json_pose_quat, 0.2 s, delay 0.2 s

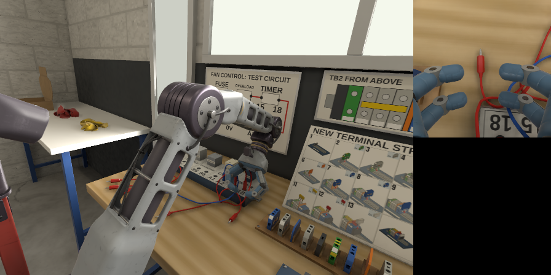R 758 -26 866, -63 -6 -77, -9 100 0, 37, tips 18 -27 131, 18 26 131, -18 27 130, -18 -26 130. Base. Camera 247 -312 1246, 72 62 -32, 66 -75 5
{"arm": {"position": [0.758, -0.026, 0.866], "rotation": [0.337, 0.044, -0.940, 0.017], "gripper": 0.037, "thumb": [0.018, -0.027, 0.131], "index": [0.018, 0.026, 0.131], "middle": [-0.018, 0.027, 0.130], "ring": [-0.018, -0.026, 0.130]}, "base": [0.000, 0.000, 0.000]}

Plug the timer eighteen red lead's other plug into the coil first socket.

{"arm": {"position": [0.742, -0.029, 0.845], "rotation": [0.327, 0.044, -0.944, 0.016], "gripper": 0.025, "thumb": [0.018, -0.020, 0.130], "index": [0.018, 0.021, 0.131], "middle": [-0.018, 0.022, 0.130], "ring": [-0.018, -0.021, 0.130]}}
